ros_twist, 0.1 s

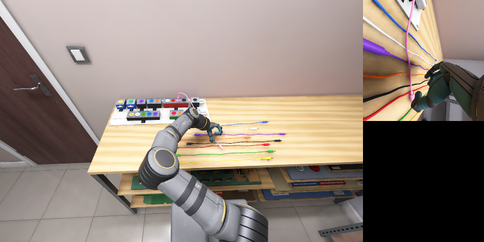R 460 -48 33, -47 -40 -79, 65 -76 0, 25, tips 14 13 90, 13 65 92, 5 36 62. Base. Camera 19 156 644, 68 -3 -73, -4 -100 0

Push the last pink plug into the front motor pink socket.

twist: {linear: {x: -0.033, y: -0.017, z: -0.009}, angular: {x: -0.09, y: 0.00, z: -0.35}}
gripper: {position: 0.025}
thumb: {thumb_x: 0.000, thumb_y: 0.000, thumb_z: 0.000}
index: {index_x: 0.000, index_y: 0.000, index_z: 0.000}
middle: {middle_x: 0.000, middle_y: 0.000, middle_z: 0.000}
cmd_vel: {linear: {x: 0.000, y: 0.000}, angular: {z: 0.00}}
